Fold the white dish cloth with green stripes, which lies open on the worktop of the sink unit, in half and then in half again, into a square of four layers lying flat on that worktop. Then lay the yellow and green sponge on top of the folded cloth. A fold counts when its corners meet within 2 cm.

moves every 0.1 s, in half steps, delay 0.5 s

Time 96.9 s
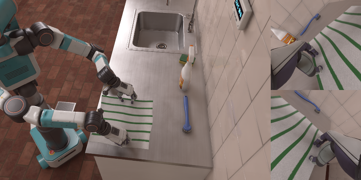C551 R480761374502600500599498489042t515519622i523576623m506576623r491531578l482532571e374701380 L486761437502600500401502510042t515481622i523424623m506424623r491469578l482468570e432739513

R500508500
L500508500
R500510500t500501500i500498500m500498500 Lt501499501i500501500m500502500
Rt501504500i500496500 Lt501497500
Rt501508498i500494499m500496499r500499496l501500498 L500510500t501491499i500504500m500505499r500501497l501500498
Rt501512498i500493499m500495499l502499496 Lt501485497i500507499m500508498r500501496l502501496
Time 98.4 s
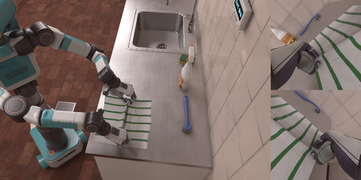C551 R480761374503600500599497489017t516534619i523566622m506567621r492530573l483530564e374701380 L486762437502600499401502510016t516465619i523433622m506435621r491470572l483470563e432739514

Rt499492502i500505500r500502506l499502509 Lt499507502i500497500m500495501l499498510
Rt499491502m500503501r499502505 L500510500t499509502i500497500m500495501r500499503
Rt499490503i501503501 L500508500t499510502m500495501r500499503
Rt500494502m501502501r500500502l500501503 Lt499505502i500502500m500499501r500499504
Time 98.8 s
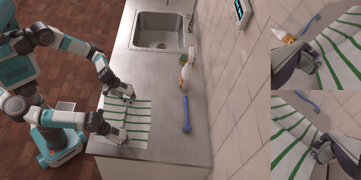C551 R480761374503600500599497489018t516534620i523565623m506567622r492529570l483530561e374701380 L486761437503600499401503510018t516467620i523433623m506435622r492471570l483469561e432739514

Rt500496502i500497500m500499501 Lt500499501i500503500m500501500r500500502l501500501
R498510500t500501500i500497499m500499500l501500500 Lt501492499i499506499m500505499r500501497l501501497
Rt501507499i499495499m500496499r500499496l501499497 L500510500t501487497i499507499m500507498l502501496
Rt501511497i499494499m500494498l502499496 L500510500500500500500i499506499m500507498r500501496
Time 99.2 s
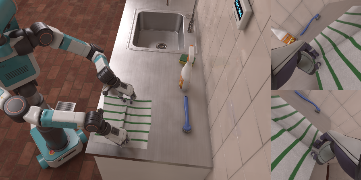C551 R480761374503600500599497489023t515532620i523570623m506568622r491532576l482532569e374701380 L486761436502600499401502510024t515470620i524430623m506432622r492469575l481468569e432739513

R500508502r500499496l502499496 Lt501492498i500505499r500501496l502500496
Rt501507498i500495499m500496499r500499496l502500496 Li500505499m500504500r500501496l502500496
R498508500i500496499m500497500r500499496l502500496 L498508498t500497499i500505499m500503500r500501496l501500496
R498510500m500497500r500499496l501500496 Lt500497499m500503500r500501496l501501496
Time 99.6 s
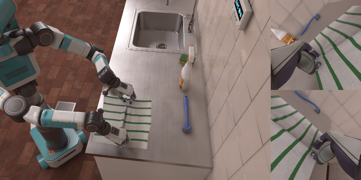C551 R480761374503600500599497489019t515533620i523567622m506567622r492531577l482532569e374701380 L486761436502600500401502510012t516463620i523436622m506436621r492470575l482469568e432739513

Rt500502500i500497500r500499496l501499496 Lt500497499i500504499r500501496l501500496
R498508502t500503500i500497500m500498500r500499496l500499496 Lt500496499i500503500m500502500r500501496
R498510502i500496500m500498500r500499496l500500497 L500508498r500500496l500500498
Rt500504499m500497499r500499496 Li499503500m500503500l500500498
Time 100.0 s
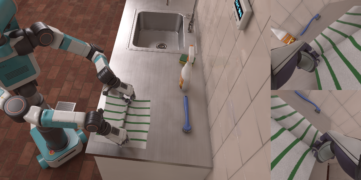C551 R480761375503600500599497489004t517543617i523562622m506561620r492530572l483531564e374701380 L486762436503600499401503510000t517456618i523441622m506441620r492471571l483469563e432739513

Ri499496500m500497500r500500496l500501499 Lt501494498i499505499m500504499r500500497
Rt500504499i499496499m500497500
Rm500497500 L498510500t501493498m500504499r499499498
Rt500506498i500495499m500496499r500500497l501500500
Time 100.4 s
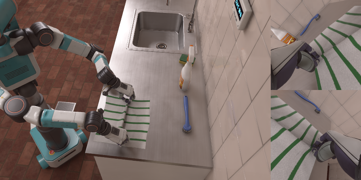C551 R480761375503600500599497489000t517545618i523560622m506559621r492529568l483530559e374701381 L486762436503600499401503510000t516456618i523442622m506443621r492472567l483469558e432740513

hold
Lr500500498
R498508502t500507497i499494498 L500508500
R498498502m499496499 L500500500
R500488502500500502500 L502488498i500506499
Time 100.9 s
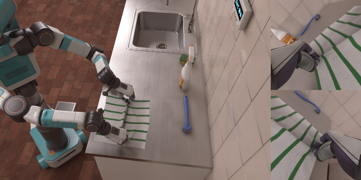C551 R480761375503600500599497489000t517545619i523559622m506557621r492529565l483531557e374701381 L486762436503600499401503510000t516456618i523442622m506444621r492471564l483469557e432740513

R506470500 L506470498
R508454502 L508454498t501492497m499505498
R514444502500500498500 L514444498500500496500i499506498
R520436500500500494500 L518438496500500492500
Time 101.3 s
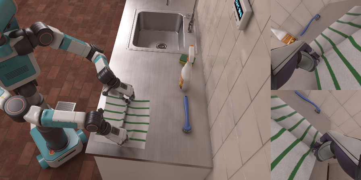C551 R480761375503600500599497489000t517544619i523559622m506557621r492528564l483531556e374701380 L486761436503600499401503510000t516456619i523442622m506444621r492471564l483469556e432739513

R526428498498500486500 L526428496498500486500m500505498
R530420498496500478500 L530420496498500480500
R532420498498500476500 L532420496498500478500
R532426498498500478500 L532426498498502478500
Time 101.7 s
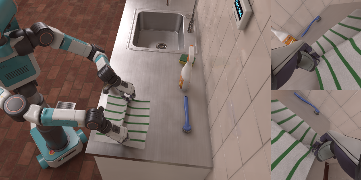C551 R481754375502600500599498489000t517544619i523559622m505557621r492528564l483531556e375697381 L488754436502600500401502510000t516456619i524443622m506444621r492471564l483469556e436737511

R530436498498500482500 L530434498500502482500
R524444498498500486500 L526444498500500486500e522474496
R520456498500500488500 L520456498498500488500
R514466498500500490500 L516466498498500490500
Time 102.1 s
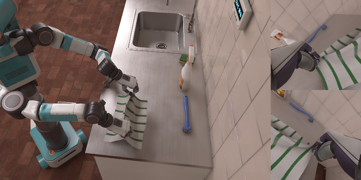C551 R488738375514599498598486489000t517545619i523559622m505557621r492528564l483531556e375691379 L494739434514599498402514510000t516455619i524443622m506444621r492471564l483469556e441732508

R508482500 L508480500
R502492500 L502492500500500498500
hold
hold
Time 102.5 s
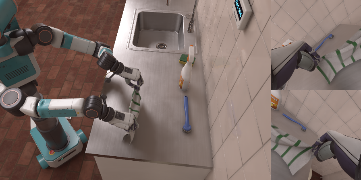C551 R494725374526596497596473489000t517545619i523559622m505557621r492528564l483531556e377687381 L501725434526596498404527511000t516456619i524443622m506444621r492471564l483469556e446727507

hold
hold
R500500500
hold
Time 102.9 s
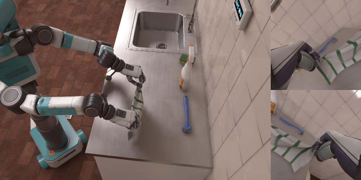C551 R496721374529596497595470490000t517545619i523559622m505557621r492528564l483531556e377686382 L503721434530595497405530510000t516456619i524443622m506444621r492471564l483469556e447726507

hold
hold
hold
hold
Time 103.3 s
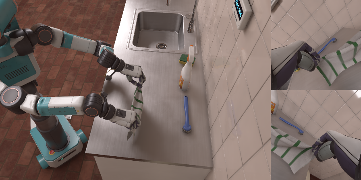C551 R496721374529596497595470490000t517545619i523559622m505557621r492528564l483531556e377686382 L503721434530595497405530510000t516456619i524443622m506444621r492471564l483469556e447726507

hold
hold
hold
hold
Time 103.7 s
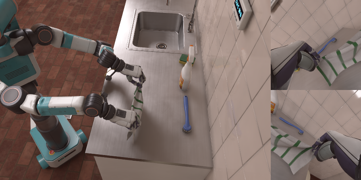C551 R496722374529596497595470489000t517545619i523559622m505557621r492528564l483531556e377686382 L503721433530595497405530510000t516456619i524443622m506444621r492471564l483469556e447726507

R478510502498500496500e471504450 L478512502500500496500
R456522503498500492500e445514413 L454524505500498492500
R438534503500498490500e433524409 L438532505500496490500
R434540507500498490500 L434536507502496490500
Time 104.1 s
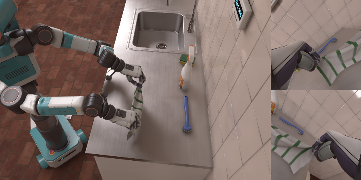C551 R496722374529596497595470489000t517545619i523559622m505557621r492528564l483531556e377686382 L502722433530595497405530510000t516456619i524443622m506444621r492471564l483469556e447726507

R434544511500500490500 L436542509504494490500
R434544509500500490500 L436544507504492490500
R436544505500498488500 L436544503506492488500
R438546505500498486500 L438546505508490486500
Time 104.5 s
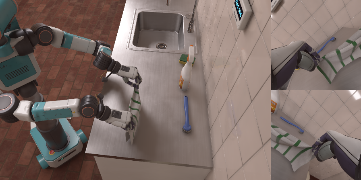C551 R489726374534594496593466490000t517545619i523559622m505556621r492528564l483531556e368689368 L495726434534594497407535509000t516456619i524443622m506444621r492471564l483469556e443729510

R438548509498500484500 L438550505510488484500
R438548509498500484500 L440550505510488484500e466540488
R440550507498500482500 L440550505510488484500e446556483
R440550505498500482500 L440550505510488482500e428566481
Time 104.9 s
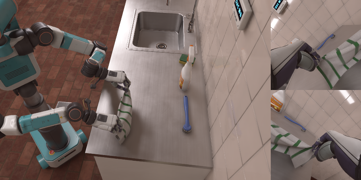C551 R475735376542591495590458491000t517545619i523559622m505556621r492528564l483531556e354700356 L481735436543590502410542506000t516456619i524443622m506444621r492471564l483469556e437735513

R440548507498500482500 L438548503510488482500e418564483
R440544505498500482500 L440542503510490484500e416556485
R448532505500500486500 L450530505508492488500e424542491
R462520504500500492500 L462520504506496492500e440530495
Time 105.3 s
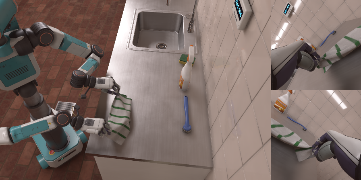C551 R462746377553584494584447491000t517545619i523559622m505556621r492528564l483531556e338717353 L468746437553584512415553501000t516456619i524443622m506444621r492471564l483469556e428744511

R480508502 L480508502e466514498
L494502502
L500500502500498500500
hold
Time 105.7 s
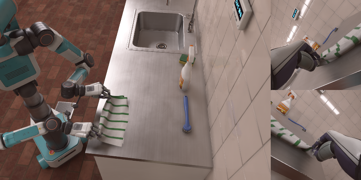C551 R450755378563577493577437492000t517545619i523559622m505556621r492528564l483531556e323733357 L456755438561576522422562499000t516456619i524443622m506444621r492471564l483469556e411756508

R500500500
hold
hold
Ll500500501
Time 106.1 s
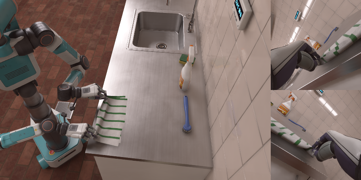C551 R447756379564576493576435492000t517545619i523559622m505556621r492528564l483531556e320735357 L453756439562575523423564499000t516456619i524443622m506444621r492471564l483469556e406758507

Lt500499499i499501499m500500499r500500503l500500502
Lt499510502i500493501m500492501r499499506l500499509
Lt499518503i500488502m501486502r499498513l500499512
Lt499518503i500488502r499498510
Lr500498506
Lr500499502l500499502
Ll500499502
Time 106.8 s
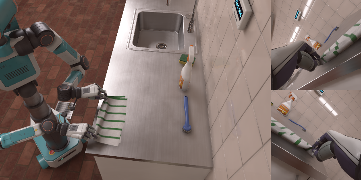C551 R447756379564576493576436492000t517545619i523559622m505556621r492528564l483531556e320735357 L453756439562575523423564499000t516456619i524442621m506444621r492471565l482469558e406758507

Ll500499502
hold
hold
hold
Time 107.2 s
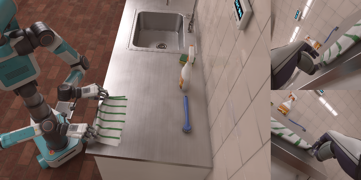C551 R447756379564576493576436492000t517545619i523559622m505556621r492528564l483531556e320735357 L453756439562575523423564499029t515474622i524430623m507431623r491469577l482469568e406758507

L498496500
L490482496508500502500t500502500i500498500m500497500e488510484
L484470492512500504500t501500500i500500499m500500499e474520466
L490468494504494510500t500503500i500498500m500497500e463524454
L504474498492486516500t501500500i500500499m499500500e457524445
L516476504484480518500t500503500i500497500m500497500e461520433
L524474506482478520500t500501500i500499500m500499500e469516426
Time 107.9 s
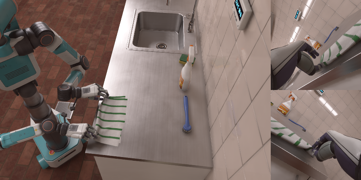C551 R447756379564576493576436492000t517545619i523559622m505556621r492528564l483531556e320735357 L453755439562575524423564499030t515475622i524430623m507430623r491469578l482468570e405759506

L528474508482478520500t500503500i500497500m500497500e491508426
L530480508482478520500t500501500i500499500m500499500
L532486510480478520500t500502500i500498500m500498500
L534492510480480520500e499496434
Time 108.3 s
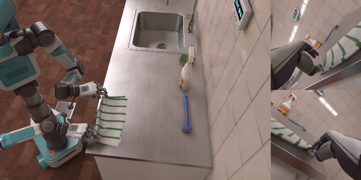C551 R447756379564576493576436492000t517545619i523559622m505556621r492528564l483531556e320735357 L452749438552581528417556494033t515477622i524428623m506428623r491469578l482468570e397764494

L534500512480482520500t500502500i500498500m500498500e489496434
L534508512482482522500i500499500m500499500e491492436
L532512514482482522500t500502500i500498500m500498500e495490440
L530516514480484520500i500499500m500499500e497488444
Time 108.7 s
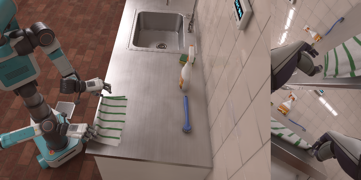C551 R447756379564576493576436492000t517545619i523559622m505556621r492528564l483531556e320735357 L458745439535591523413540473038t515479622i524426623m506426623r491469578l482468570e397764479

L524520510482486518500i500499500m500499500e499488452
L520522508486488516500t500501500i500499500e502490464
L516528508492492510500e502498496
L512534506e500506526
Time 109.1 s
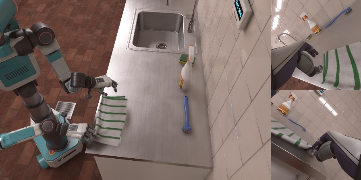C551 R447756379564576493576436492000t517545619i523559622m505556621r492528564l483531556e320735357 L465746441516598513413520456041t515481622i524424623m506424623r491469578l482468570e396763465

L506522506e500508526
L502508502e500504512
hold
hold
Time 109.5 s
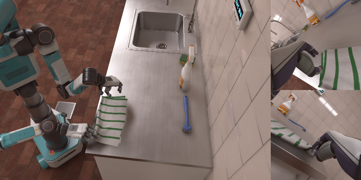C551 R447756379564576493576436492000t517545619i523559622m505556621r492528564l483531556e320735357 L469751443501600501416502446044t515482622i524423623m506423623r491469578l482468570e396761458

hold
L498510500500498498500m500499500
L498522500
L498524500500498500500e488506512
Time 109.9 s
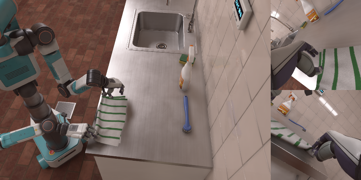C551 R447756379564576493576436492000t517545619i523559622m505556621r492528564l483531556e320735357 L471755443501600501416501445044t515482622i524423623m506423623r491469578l482468570e396762461

L500522500e496504518
Le498504514
L500504500
hold
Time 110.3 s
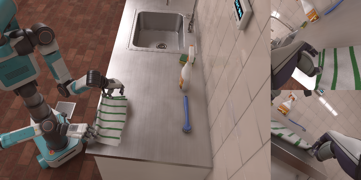C551 R447756379564576493576436492000t517545619i523559622m505556621r492528564l483531556e320735357 L470758443502600501417502445045t515482622i524423623m506422623r491469578l482468570e394762462

hold
hold
L500502498t501501500
L500504498
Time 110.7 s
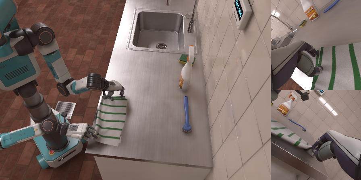C551 R447756379564576493576436492000t517545619i523559622m505556621r492528564l483531556e320735357 L470761443501600501417502444045t515482622i524423623m507422623r491469578l482468570e394763465

hold
L500504500
hold
L500506500t501503501i500498500m500499500
L498506500500504498500t502504501
L496504502500510498500m500499500
L494506502500514500500t502507501i500497500m500497500
L494506502502514500500i500499500m500499500
L494506502502512500500t500510501i500497500m500496500
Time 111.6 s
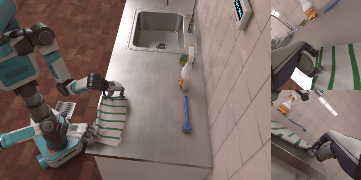C551 R447756379564576493576436492000t517545619i523559622m505556621r492528564l483531556e320735357 L471761443501600501417502444045t514482622i524422623m507422623r491469578l482468570e394763464

L494506502500512500500t498509500m500498500
L494506502500510500500t498511500i500496500m500496500
L492506502502510500500t497509500i500498500m500498500
L492506502502510500500t498510500i500496500m500496500
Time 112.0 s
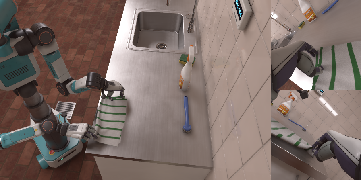C551 R447756379564576493576436492000t517545619i523559622m505556621r492528564l483531556e320735357 L470761443502600500413502450048t517483622i524420623m507420623r491469578l482468570e392764467

L494506502502510500500t498508500
L496506502t498506500
Lt499504500i500501500m500501500
Lt500493500i500504500m500505499r500501498l501500499
